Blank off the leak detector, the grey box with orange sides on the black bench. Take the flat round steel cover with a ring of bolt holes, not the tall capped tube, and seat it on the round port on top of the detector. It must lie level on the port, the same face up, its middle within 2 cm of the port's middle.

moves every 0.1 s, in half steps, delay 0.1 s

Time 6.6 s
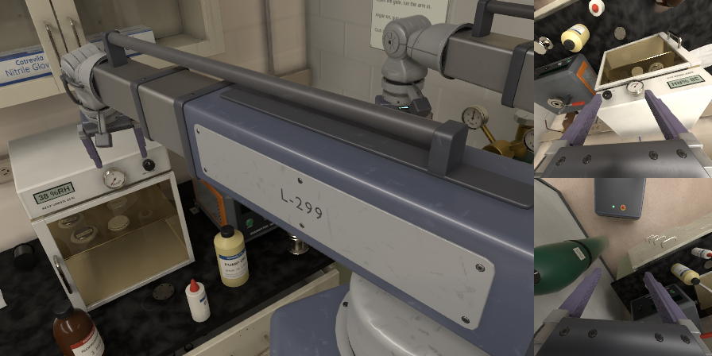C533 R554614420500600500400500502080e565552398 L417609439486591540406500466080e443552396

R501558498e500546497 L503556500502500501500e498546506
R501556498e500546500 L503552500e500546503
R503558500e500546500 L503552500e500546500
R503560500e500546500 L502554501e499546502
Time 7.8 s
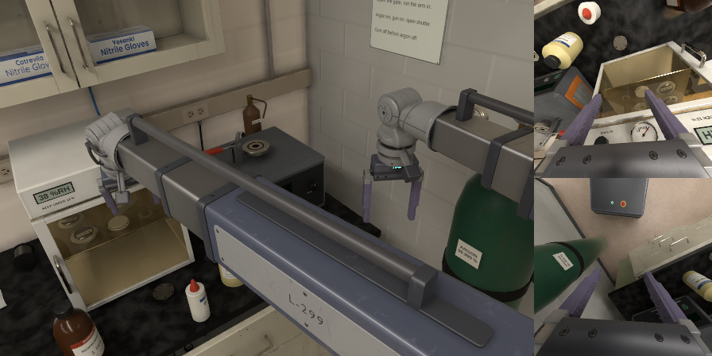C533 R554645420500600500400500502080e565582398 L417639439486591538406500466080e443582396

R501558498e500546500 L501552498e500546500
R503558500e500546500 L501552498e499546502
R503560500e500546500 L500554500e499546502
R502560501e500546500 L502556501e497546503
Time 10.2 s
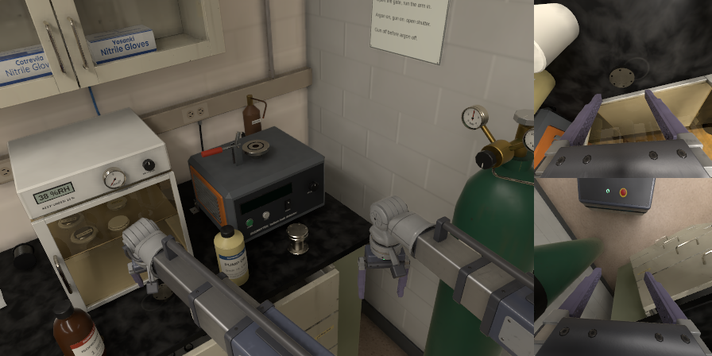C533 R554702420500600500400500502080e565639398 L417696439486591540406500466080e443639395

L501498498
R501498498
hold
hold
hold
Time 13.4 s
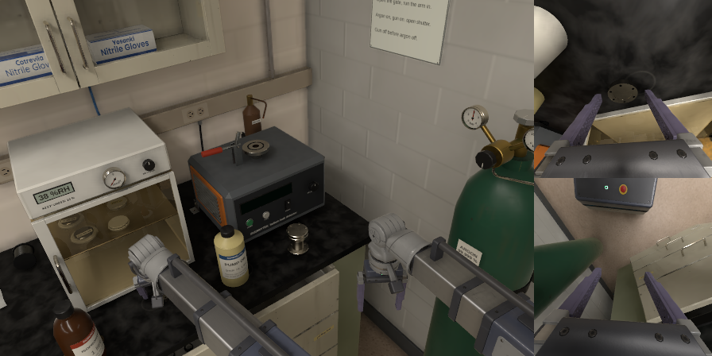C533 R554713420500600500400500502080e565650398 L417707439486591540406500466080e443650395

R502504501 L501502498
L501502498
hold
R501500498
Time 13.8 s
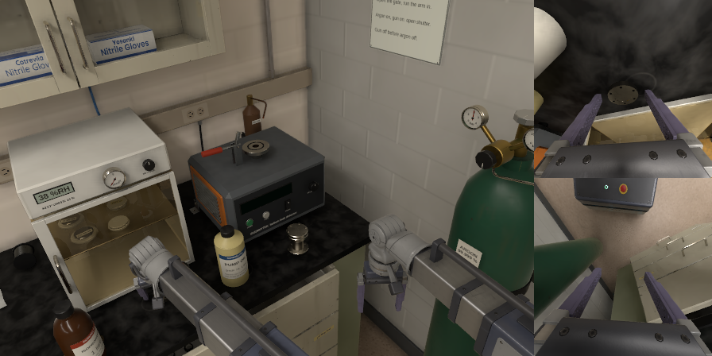C533 R554714420500600500400500502080e565651398 L417708438486591540406500466080e443651395

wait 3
L500498500500500500460
L501498498500500500460
L503498500500500500460
hold
L502498501500500500460
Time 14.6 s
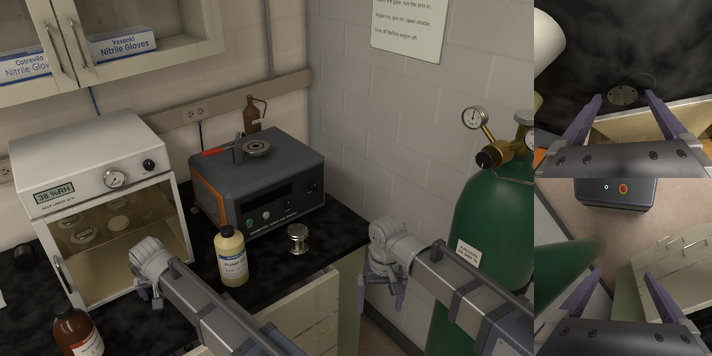C533 R554714420500600500400500502080e565652398 L417709438486591540406500466080e443652395

L500498500500500500460
L500498500500500500460
L501498498500500500490
L501498498500500500490
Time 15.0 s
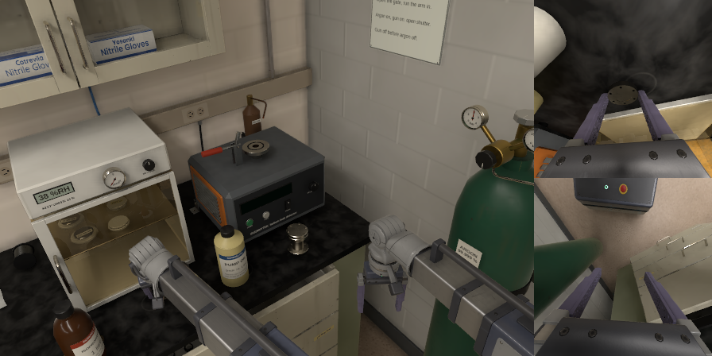C533 R554714420500600500400500502080e565652398 L417709439486591540406500466055e443652396

L501498498500500500490
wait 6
L500498500
hold
hold
hold
R500494500 L500494500
R500488500e500488500 L500486500e501488498
R503476500e500478500 L501474498e501478498
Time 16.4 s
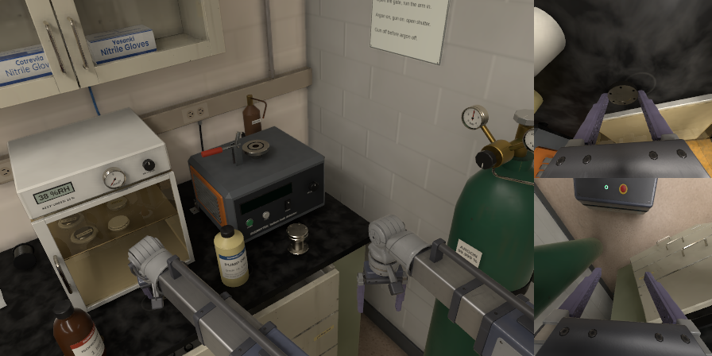C533 R553714420500600500400500502080e565651398 L416708439486591540406500466055e443651396

R503466500e500468500 L503464500e501468498
R503456500e500460500 L503452500e504460495
R501448498e500454500 L503444500e504454493
R501438498e500452500 L501436498e505452488
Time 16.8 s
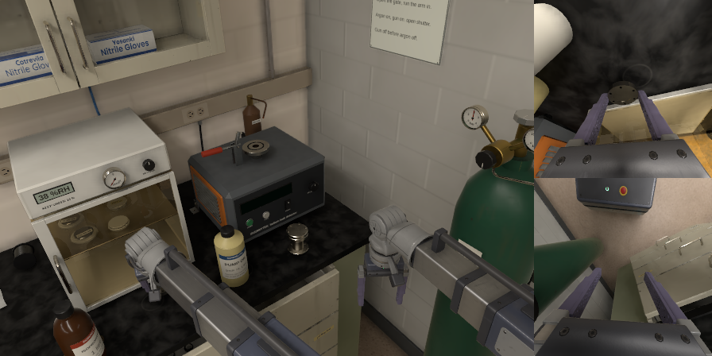C533 R554707420500600500400500502080e565645398 L416701439486591540406500466055e443645396

R501438498e500454500 L501434498e505454488
R502440501e500454500 L501438498e502454494
R502438501e500454500 L503438500e503454497
R503440500e500454500 L503440500e501454498
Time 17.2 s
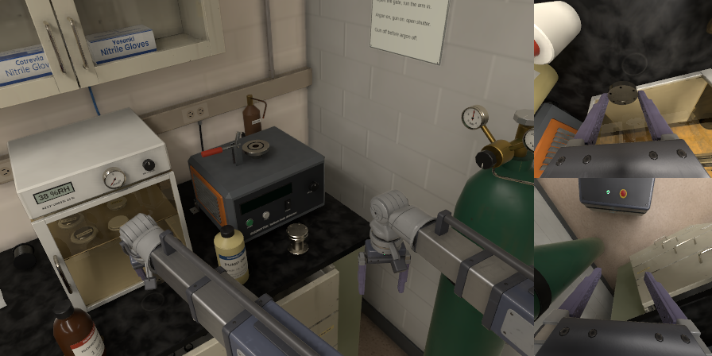C533 R554697420500600500400500502080e565635398 L416690438485590541406500466055e443635394

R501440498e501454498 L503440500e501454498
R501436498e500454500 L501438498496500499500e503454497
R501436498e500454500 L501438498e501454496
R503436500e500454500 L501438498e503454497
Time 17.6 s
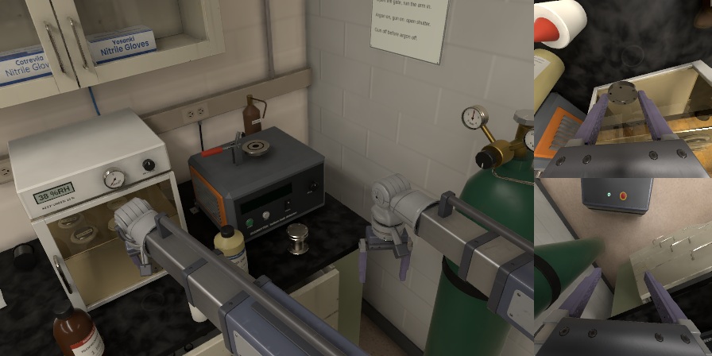C533 R554687420500600500400500502080e565625398 L416680439485590542406500466055e443625394

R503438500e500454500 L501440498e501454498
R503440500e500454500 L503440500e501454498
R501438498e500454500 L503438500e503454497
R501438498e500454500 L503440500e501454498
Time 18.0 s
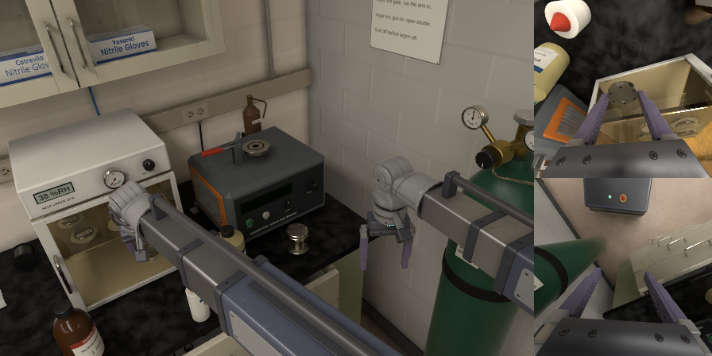C533 R554677420500600500400500502080e565615398 L416670439485590542406500466053e443615394

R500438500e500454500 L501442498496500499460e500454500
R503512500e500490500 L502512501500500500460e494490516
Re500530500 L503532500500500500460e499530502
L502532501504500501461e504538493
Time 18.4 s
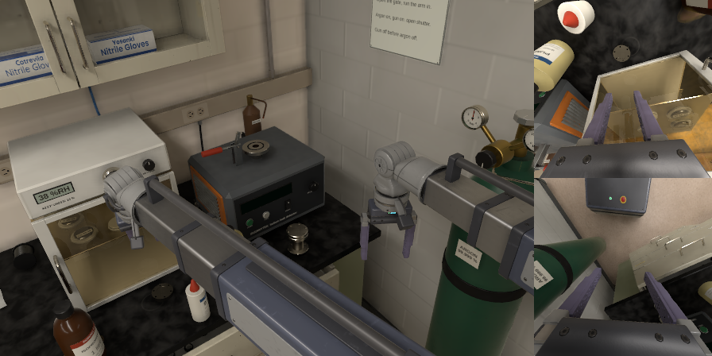C533 R554671420500600500400500502080e565607398 L417666439486591539406500466034e443607395

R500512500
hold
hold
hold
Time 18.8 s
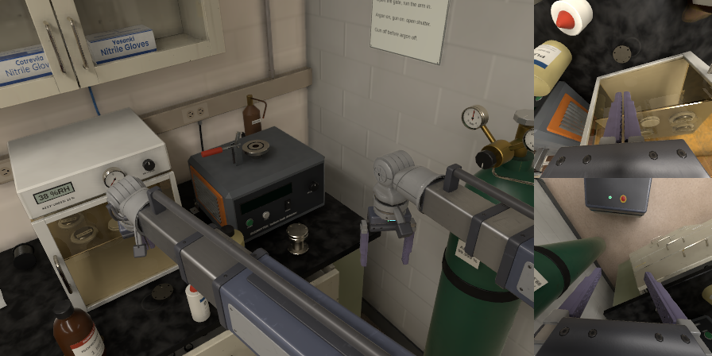C533 R554675420500600500400500502080e565612397 L417668439485590542406501466000e443612394

L500498500500500500540
L500498500499500502540
L500498500499500502540
L502498501500500500540
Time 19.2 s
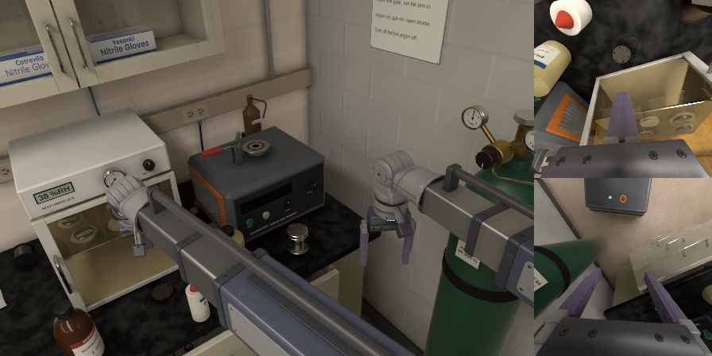C533 R554675420500600500400500502080e565612397 L416668439485590542406500466000e443612394

L500500500498500499540
L500500500498500499540
L499500502500500500540
L500498500500500500540
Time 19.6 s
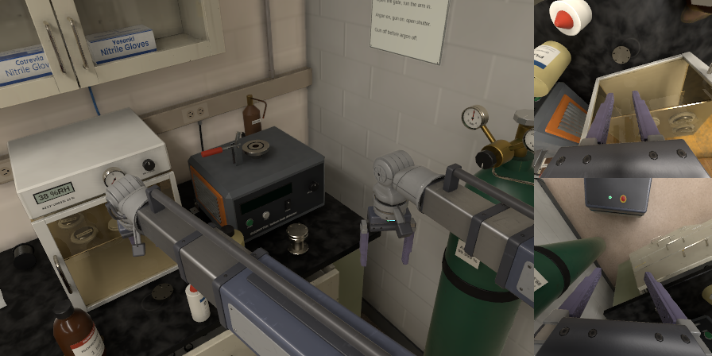C533 R554675420500600500400500502080e565612397 L416669439486590541406500466034e443612395

L500498500499500502537
L500500500
hold
L500500500498500499500
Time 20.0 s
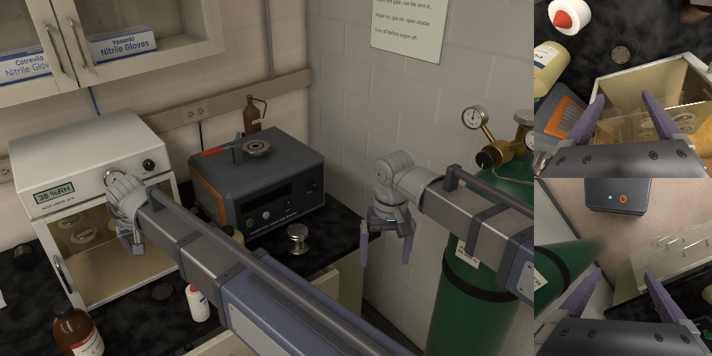C533 R554675420500600500400500502080e565612397 L416669439485590540406500466070e442612396

hold
L500498500
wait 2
R503502500 L503500500
R503512500e500514500 L503510500e501514498
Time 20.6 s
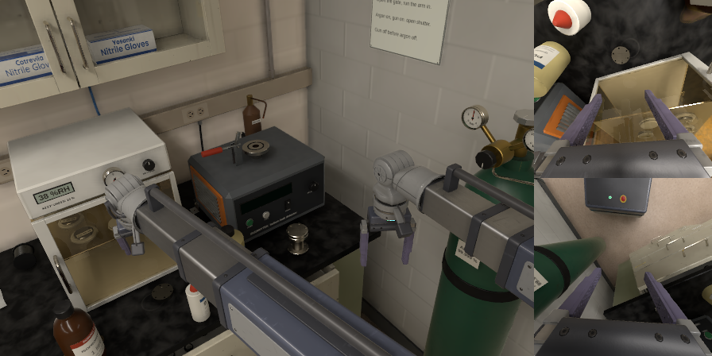C533 R554675420500600500400500502080e565612397 L416669439486591540406500466080e442612396

R502526501e500526500 L502524501e500526500
R500540500e500538500 L500538500e499538502
R500550500e500546500 L500550500e499546504
R501560498e500548500 L501558498e496548507
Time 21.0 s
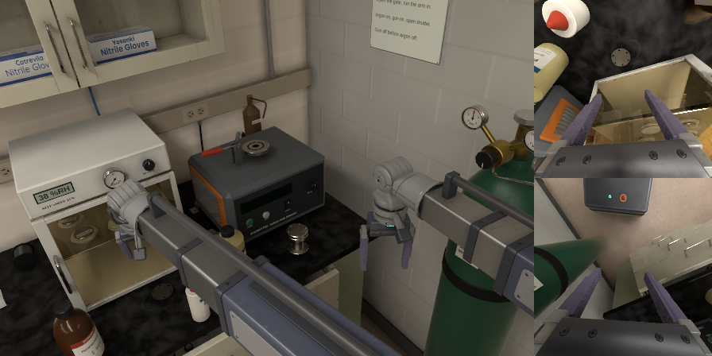C533 R554679420500600500400500502080e565617398 L416674439486591540406500466080e442617396

R503560500e500546500 L503558500e499546507
R503558500e500546500 L503552500e500546503
R503558500e500546500 L503552500e500546500
R501558498e500546500 L501554498e500546500
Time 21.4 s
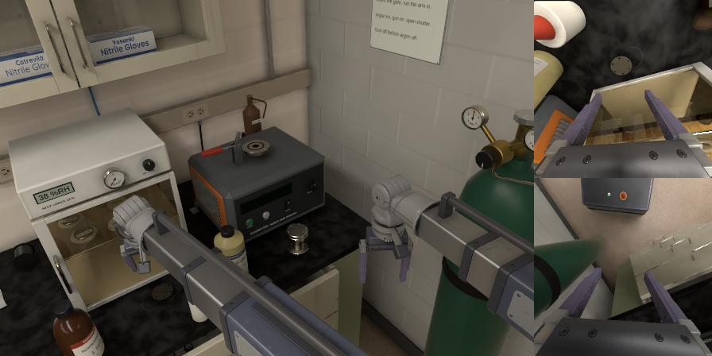C533 R554690420500600500400500502080e565627398 L416684439486591538406500466080e441627397

R500558500e500546500 L500554500e499546502
R500558500e500546500 L500552500e500546500
R502558501e500546500 L503552500e501546498
R503556500e500546500 L503552500e501546498
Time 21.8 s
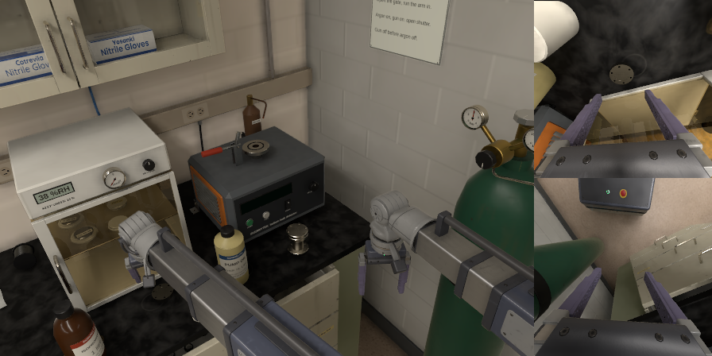C533 R554700420500600500400500502080e565637398 L415694439486591538406500466080e441637397

R503552500e500546500 L503546500e503546497
R501542498e500542500 L500536500e504542493
R501524498e500526500 L501520498e502526494
hold
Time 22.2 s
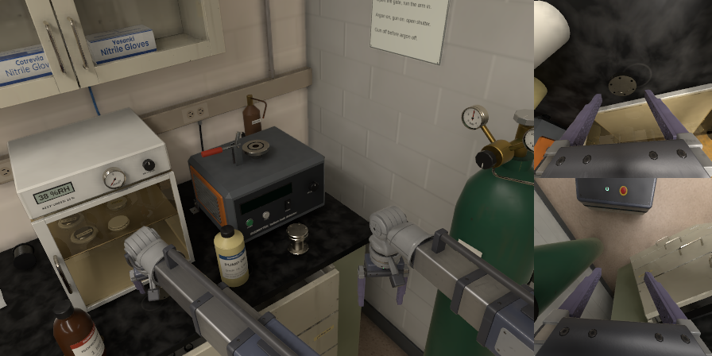C533 R554709420500600500400500502080e565647398 L416704439486591539406500466080e442647396

hold
hold
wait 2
R502500501 L500498500
R502502501 L500500500
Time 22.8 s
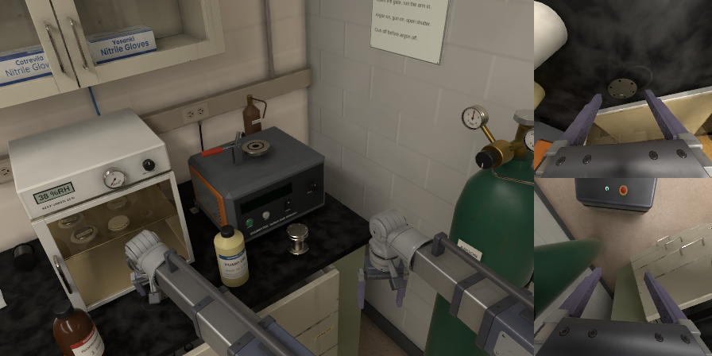C533 R554710420500600500400500502080e565648397 L416705439486591540406500466080e442648396

R500504500 L500502500
R501506498 L503504500
R501506498 L503506500
R503508500 L503506500
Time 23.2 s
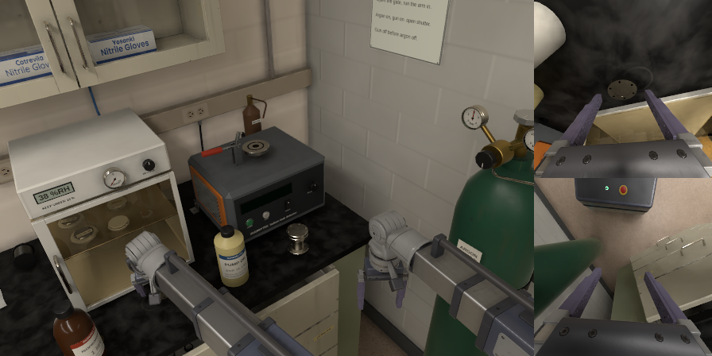C533 R554711420500600500400500502080e565649398 L416706439486591540406500466080e442649396

R502508501 L500506500
R500508500 L500506500
R500506500 L501504498
R501504498 L503504500
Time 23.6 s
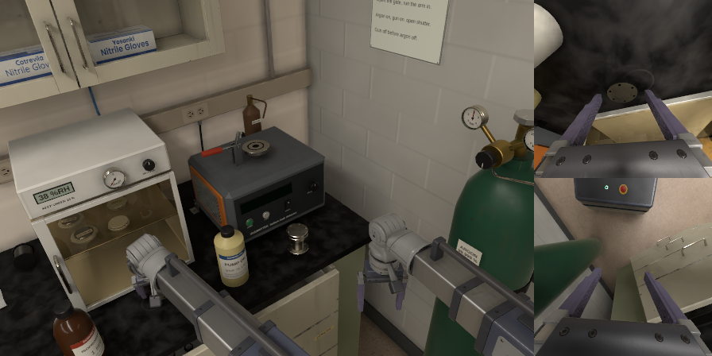C533 R554713420500600500400500502080e565650398 L415707439486591540406500466080e442650396

R503502500
hold
L501498498
R500500500
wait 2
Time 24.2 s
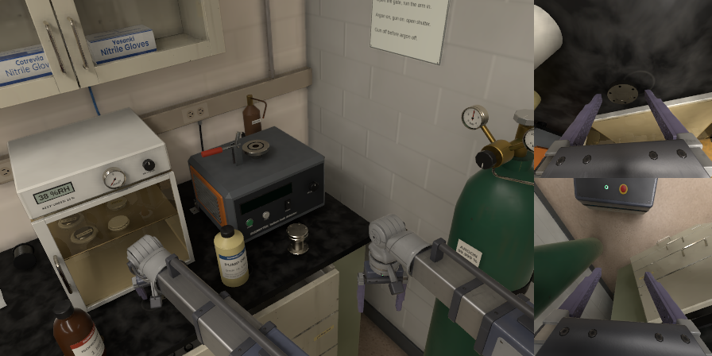C533 R554714420500600500400500502080e565651398 L416708439486591539406500466080e442651396

hold
L500496500500500500460
L500498500500500500460
L502498501500500500460
L503498500
L503496500502500501460
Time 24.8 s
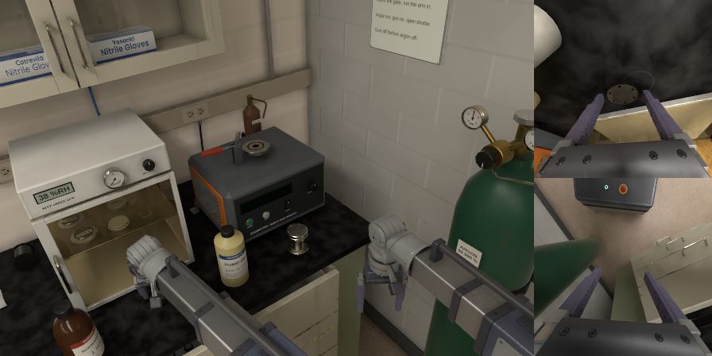C533 R554714420500600500400500502080e565651398 L416708439486591540406500466067e442651396

L501496498502500501460
L500498500500500500460
L500498500500500500490
L501498498500500500490
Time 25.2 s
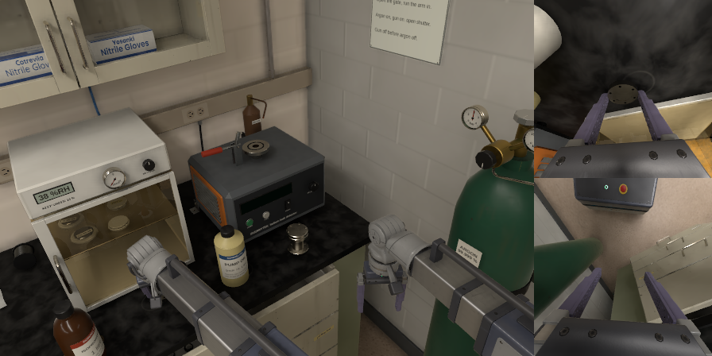C533 R554714420500600500400500502080e565651398 L416708439486591540406500466055e442651396

L503498500500500500490
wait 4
L501496498
R503494500 L501492498
R503484500e500486500 L501482498e501486498
R501472498e500474500 L502470501e500474500
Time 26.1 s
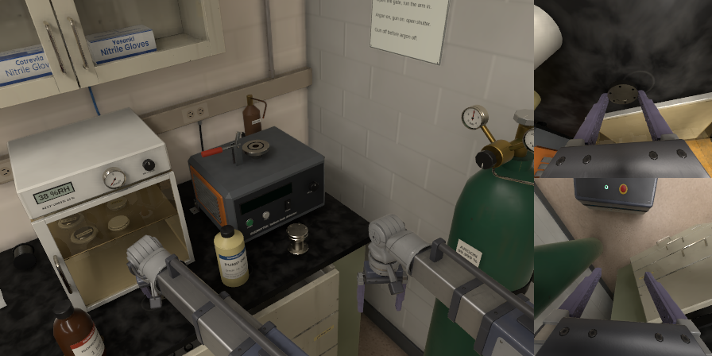C533 R554714420500600500400500502080e565651398 L416708439486591540406500466055e442651396

R501462498e500464500 L503460500e500464500
R501454498e500458500 L501450498e503458497
R503444500e500454500 L501442498e504454493
R503438500e500454500 L501434498e505454488
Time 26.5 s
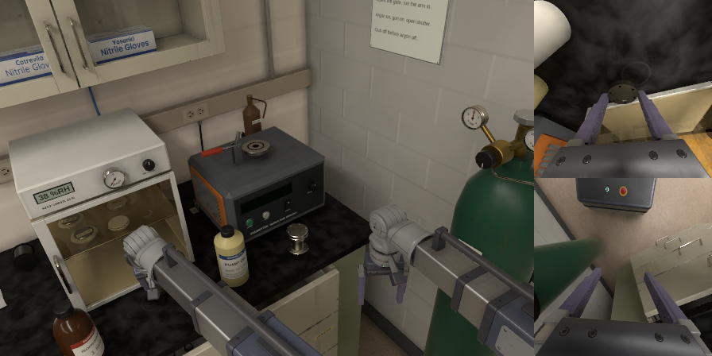C533 R554706420500600500400500502080e565644397 L416700439486591540406500466055e442644396

R503438500e500454500 L503434500e505454491
R501440498e500454500 L501440498e503454497
R500438500e500454500 L501440498496500499500e501454498
R500438500e500454500 L501440498e501454498
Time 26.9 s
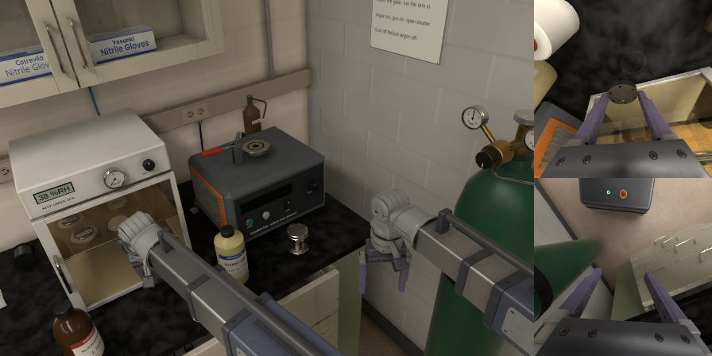C533 R554696420500600500400500502080e565634397 L416690439485590541406500466055e442634395

R503438500e500454500 L503440500e501454498
R503440500e500454500 L503440500e500454500
R503440500e500454500 L503440500e500454500
R501438498e500454500 L501438498e503454497
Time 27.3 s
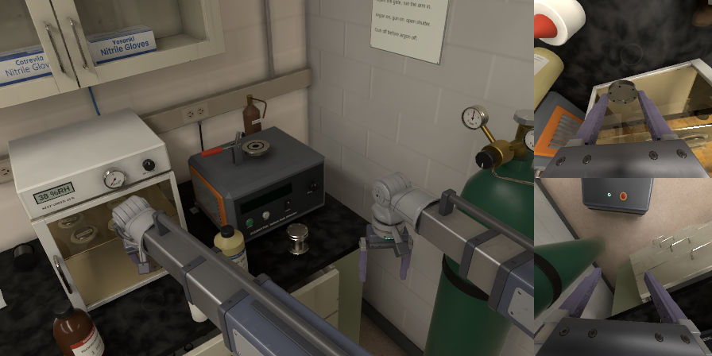C533 R554686420500600500400500502080e565624398 L416680439485590541406500466055e442624395

R501438498e500454500 L501440498e501454498
R501438498e500454500 L501440498e501454498
R503438500e500454500 L503438500e501454498
R503440500e500454500 L503440500e500454500
